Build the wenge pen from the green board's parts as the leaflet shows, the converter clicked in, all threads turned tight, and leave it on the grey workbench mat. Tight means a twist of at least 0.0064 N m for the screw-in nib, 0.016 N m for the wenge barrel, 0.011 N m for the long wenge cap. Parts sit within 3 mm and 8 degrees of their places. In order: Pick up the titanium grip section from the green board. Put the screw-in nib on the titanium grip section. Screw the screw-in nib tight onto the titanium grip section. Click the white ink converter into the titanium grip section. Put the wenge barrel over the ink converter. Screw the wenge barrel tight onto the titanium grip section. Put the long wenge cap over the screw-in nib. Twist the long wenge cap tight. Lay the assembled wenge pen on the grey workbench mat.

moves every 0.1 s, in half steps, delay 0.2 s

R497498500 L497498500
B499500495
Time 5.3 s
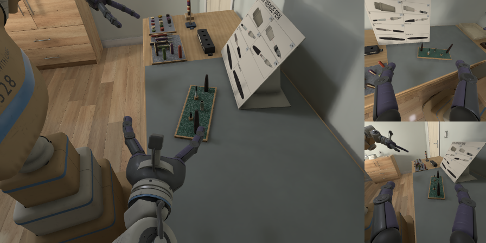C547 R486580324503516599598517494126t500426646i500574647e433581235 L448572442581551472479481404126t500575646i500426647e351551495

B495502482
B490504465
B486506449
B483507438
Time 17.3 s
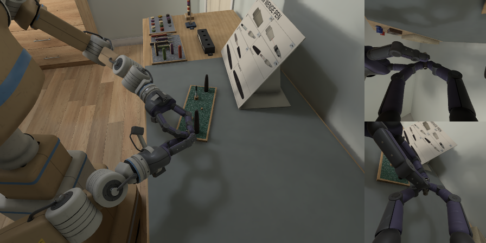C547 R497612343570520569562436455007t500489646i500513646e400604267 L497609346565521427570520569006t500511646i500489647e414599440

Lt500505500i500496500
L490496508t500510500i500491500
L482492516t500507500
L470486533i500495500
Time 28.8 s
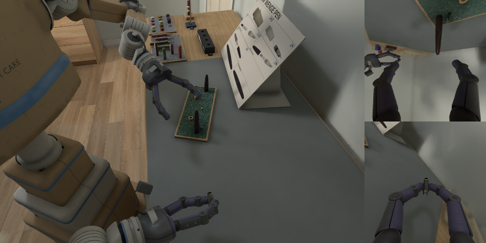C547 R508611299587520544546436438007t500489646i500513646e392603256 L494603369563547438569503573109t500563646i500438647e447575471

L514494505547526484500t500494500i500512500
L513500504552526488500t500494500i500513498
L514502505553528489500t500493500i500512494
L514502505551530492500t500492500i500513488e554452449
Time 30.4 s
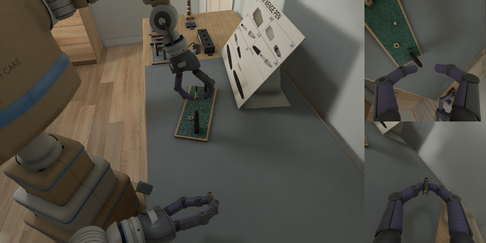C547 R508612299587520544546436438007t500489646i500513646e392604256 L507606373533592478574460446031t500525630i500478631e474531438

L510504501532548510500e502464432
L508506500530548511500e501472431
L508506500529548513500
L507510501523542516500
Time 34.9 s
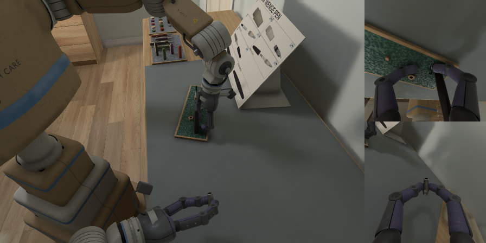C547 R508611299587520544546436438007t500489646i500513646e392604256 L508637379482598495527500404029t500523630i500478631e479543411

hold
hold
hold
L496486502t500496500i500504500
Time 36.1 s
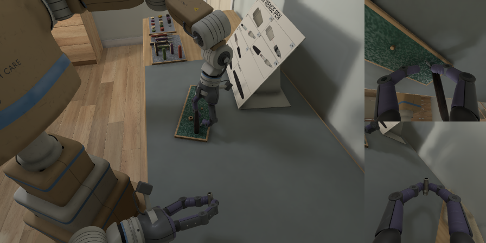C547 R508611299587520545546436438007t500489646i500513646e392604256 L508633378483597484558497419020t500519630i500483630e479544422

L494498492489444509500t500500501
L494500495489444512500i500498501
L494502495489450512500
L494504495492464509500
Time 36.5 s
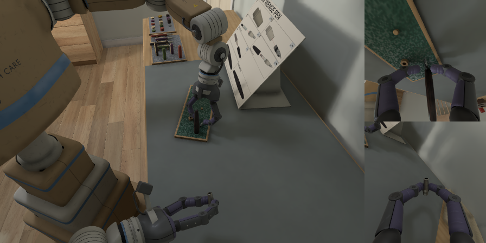C547 R508611299587520545546436438007t500489646i500513646e392604256 L508634376487595471585496448020t500519630i500482630e478548432

L496508496496480504500
L497512497
L497512497
hold
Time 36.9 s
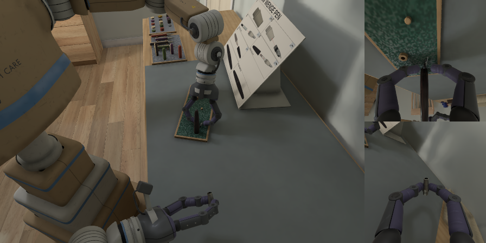C547 R508611299587520544546436438007t500489646i500513646e392604256 L507635375489593464595500469020t500519630i500482630e477552435

L497500500
hold
hold
hold
hold
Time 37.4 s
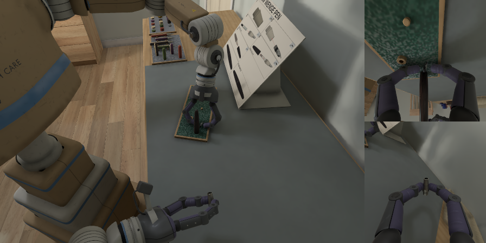C547 R508611299587520544546436438007t500489646i500513646e392604256 L507637375489593464595500469020t500519630i500482630e477552435

L499496499
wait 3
L496496496t500495500i500505500
L494498495
L496500496499498501500t500495500i500505500
L496500499t500497500i500505500
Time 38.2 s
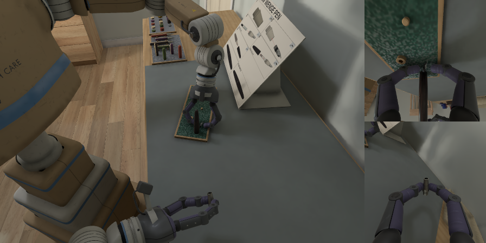C547 R508611299587520544546436438007t500489646i500513646e392604256 L507637375489593464595500469016t500516630i500484631e477552434

L497500500501498501500t500497500i500505500
Li500505500
L497498500500500500500t500497500i500505500
Lt500497500i500505500
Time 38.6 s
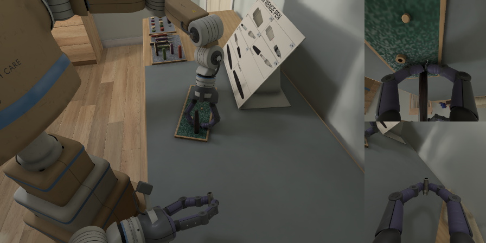C547 R508611299587520544546436438007t500489646i500513646e392604256 L507637374488593464595501470005t500512630i500490630e477552434

Lt500501500i500501499
Lt500499498i500504497
L497500500500502500500
Lt500497499i500505498
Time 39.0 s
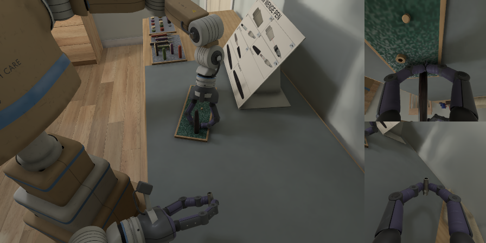C547 R508611299587520544546436438007t500489646i500513646e392604256 L507637374488592464595501470002t500511630i500492631e477553434

Lt500498500i500504499
Li500504498
Li500505498
L496498499t500497499
L496494499
L497488500
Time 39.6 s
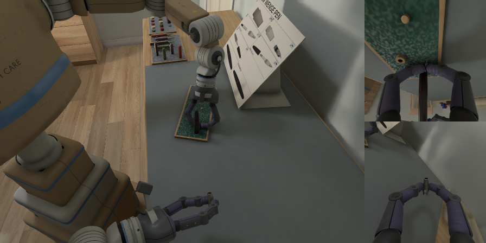C547 R508611299587520544546436438007t500489646i500513646e392604256 L507637374488592464595501469002t500511629i500492630e477552434

L497482500t500498499i500504498
L497480500t500499499i500503498
L497478500
L499474501
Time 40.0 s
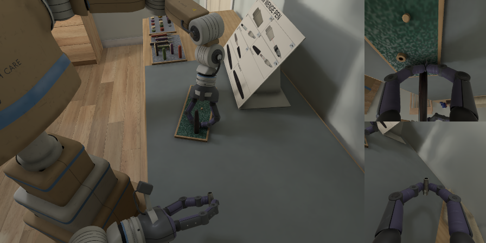C547 R508611299587520544546436438007t500489646i500513646e392604256 L507635374488592464595500469002t500510630i500492631e477551435

L499464504
L499458507
L498462509501502499500
L499470507
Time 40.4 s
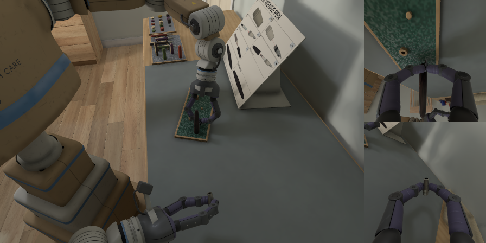C547 R508611299587520544546436438007t500489646i500513646e392604256 L508630375488592464595500469002t500511629i500492630e477548436

L497482503500500500500
hold
hold
L497498500
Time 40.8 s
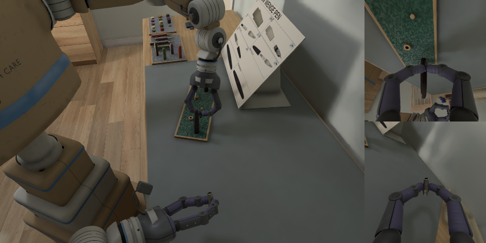C547 R508611299587520544546436438007t500489646i500513646e392604256 L508625376488593464595500469002t500511629i500493630e477546437

B500500501
B495499510
B487498526
B478497543
B472495556
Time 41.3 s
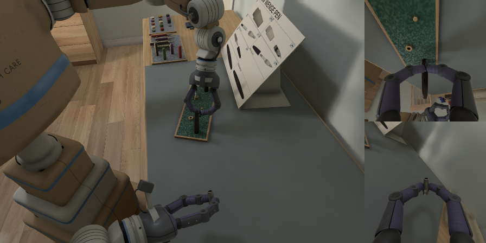C547 R508612304586520547548436440007t500489646i500513646e393604257 L505625381489593464596501472002t500511629i500493630e471546441

B468494564
B467494568
B470495560
B475496549
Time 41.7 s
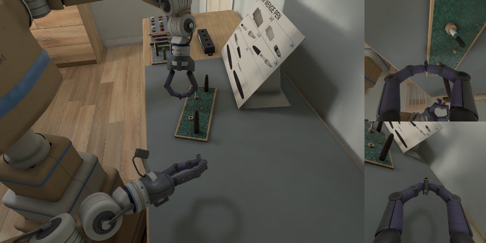C547 R501611330576520562558436449007t500489646i500513646e397604263 L485625405496592462599500489002t500511629i500493630e442546458

B483497533
B493499516
hold
hold
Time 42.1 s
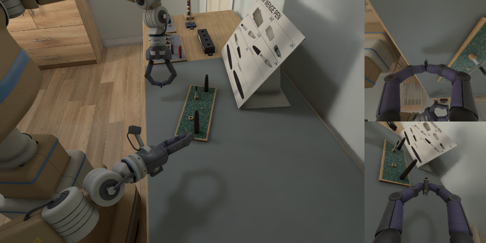C547 R496611344569520569563436455007t500489646i500513646e399604267 L472625418500592462600500500002t500511629i500493630e424546465

hold
hold
hold
hold
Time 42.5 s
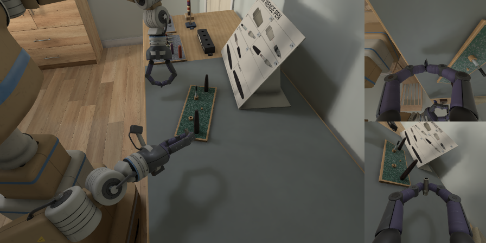C547 R496611344569520569563436456007t500489646i500513646e399604267 L472625418500593462600500499002t500511629i500493630e424546466

hold
L497488497500502500500
L496476499500504497500
L496458499501510496500
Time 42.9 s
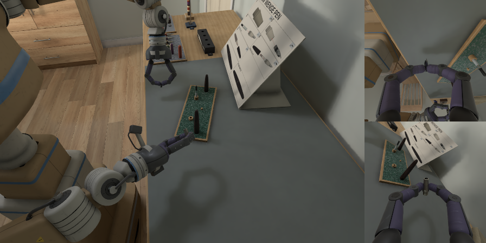C547 R496612344569520569563436455007t500489646i500513646e399604267 L472625418499593462600500499002t500511629i500493630e424546466

L499442499500514494500
L500432492500516494500
L501428487500518492500e501450490
L505438477498524482500e496456496
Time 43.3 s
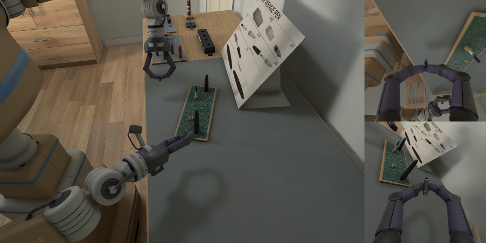C547 R496611344569520569563436455007t500489646i500513646e399604267 L473614417500593462599496490002t500511629i500493630e424540466

L510452466496530469500
R499496499504502504500 L513468450494534459500
R499498499510502509500 L518476438495538452500
R500498497516504515500 L521484435498538449500t500498500i500504498
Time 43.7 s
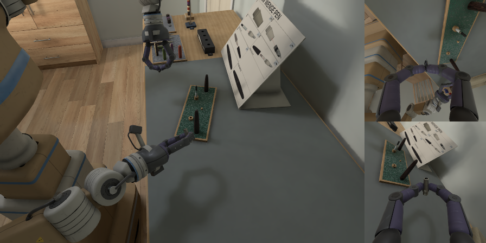C547 R496611344570520569563437455007t500489646i500513646e399604267 L475604410510591459593476471002t500511629i500493630e421534468

R500496497518506519500 L522486431499538448500t500498499
R500496497519506520500 L521488430502536448500t500497499i500505497
R500496497521506522500 L521486430503534446500
R500498497522506520500 L521486430506532446500
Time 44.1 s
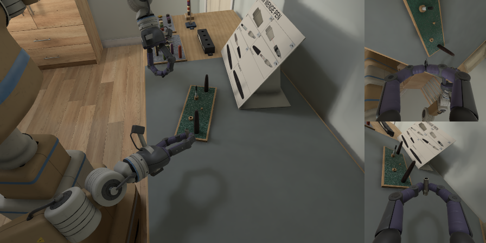C547 R497611344569520569568452445007t500489646i500513646e399604269 L481601397530583453567447448002t500511630i500493631e421536468

R500498497524506522500 L521488430510530444500
R500498497521506522500 L522488431513528444500
R501496496519506520500 L522486431516528444500
R500496497518506516500 L521488430519526444500
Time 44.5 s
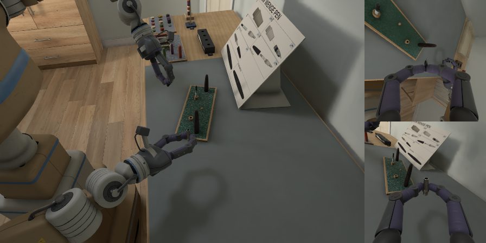C547 R497612343569520569572472436007t500489646i500513646e398605271 L486599382549571450530432433002t500511630i500492631e424538464

R499498499513504512500 L522488431519522444500
L522488431521520444500
L521488432524518444500
R499496499500500500500 L521490430527516444500
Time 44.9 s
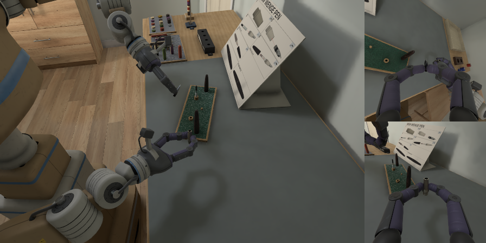C547 R497612343569520569572485432007t500489646i500513646e398606272 L492596368566555449491439422002t500511630i500492631e429542456

L522490431529514445500
L520492437529510448500e521508427
L519494444527508452500e516500423
L512502460518506465500e511502434
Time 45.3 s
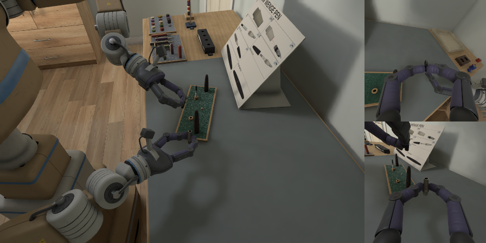C547 R498611343569520569572485432007t500489646i500513646e398606272 L497594354579537451463465414002t500511630i500492631e434545442

L506514473509502481500e506512454
L502522486
L498530493t500498499i500504498
L498524496i500503498
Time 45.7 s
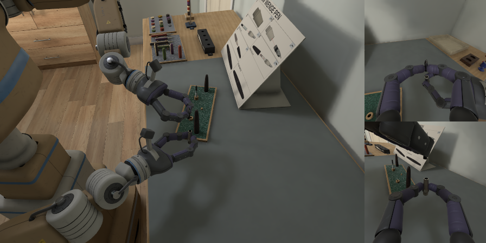C547 R498612343569520569572485432007t500489646i500513646e398606272 L499597347583529452457479412002t500511630i500492631e436546432

L497520497
L496510499
hold
hold
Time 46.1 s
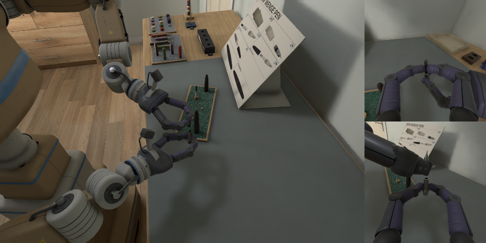C547 R498611343569520569572485432007t500489646i500513646e398606272 L499602346583528452457479412002t500511630i500492631e436549430

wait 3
R497496503 L499498504
hold
hold
L497496500
hold
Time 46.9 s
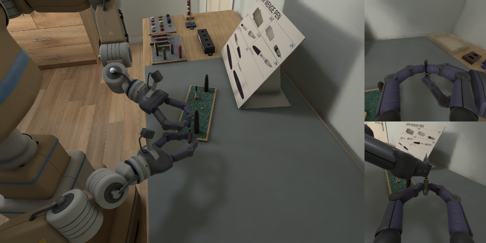C547 R498611343569520569572485432007t500489646i500513646e398606273 L499602347583528452457479412002t500511630i500492631e436549430

hold
R499498501499494501500
R499498501500488503500
R500496497500480506500
R500496497500472506500
R501496499500466508500
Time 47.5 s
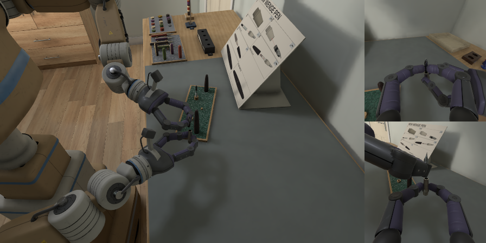C547 R498612343565521573576486436007t500489646i500513646e402603271 L499602347583528452457479412002t500511630i500492631e436549430

R501498499500464508500
R500496500500464508500
R497496503500464508500
R497496503500470508500e583366557
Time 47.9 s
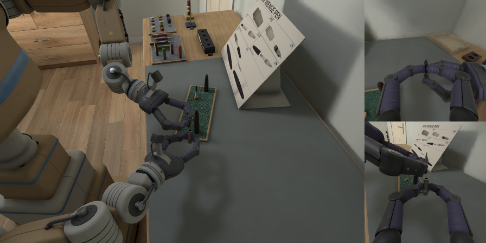C547 R498612343545523586589491456007t500489646i500513646e415589270 L499602346583528452457479412002t500511630i500492631e436549430

R505494494499480507500e558392561
R504490487497488503500e529438545
R493492493497492503500e511478521
R490496499499496501500
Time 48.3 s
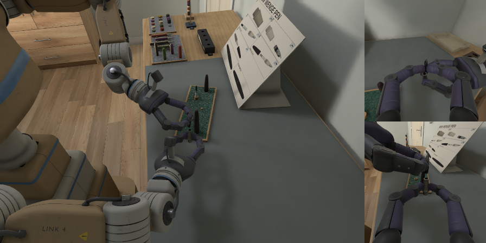C547 R499612343527524593596496474007t500489646i500513646e427569280 L499602347583528452457479412002t500511630i500492631e436549430

hold
hold
hold
hold
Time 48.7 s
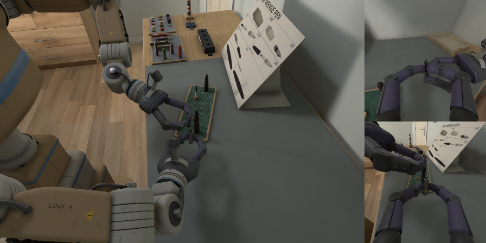C547 R499612343524525594597496476007t500489646i500513646e427568280 L499602346583528452457479412002t500511630i500492631e436549430

L500500500497500500500
L501504499494500500500
L503506497492502500500
L503504497492502500500
L499502499494500500500
